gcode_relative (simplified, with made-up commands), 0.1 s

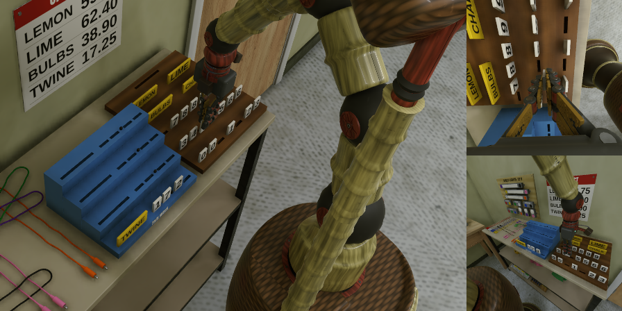R 526 -101 81, 1 1 -100, -98 -22 -1, 5. Camera -227 766 1302, 39 -52 -76, -66 -73 17

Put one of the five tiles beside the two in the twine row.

G91 G1 X-12.3 Y19.9 Z1.5 A-0.4 B0.1 C0.5 S0.0
